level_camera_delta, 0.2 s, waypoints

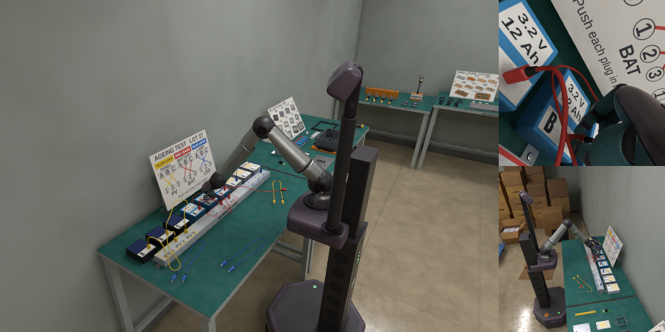R -199 976 1473, 23 89 39, -84 -2 54, 0, tips 16 40 124, 16 60 126, 7 45 63, -10 43 56, -22 41 51. Base. Camera 1040, 0 47 88, 100 0 0

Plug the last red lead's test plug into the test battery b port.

R499499500500500499503t499496500i499505500m500500500r500499500l500500501 B500500500
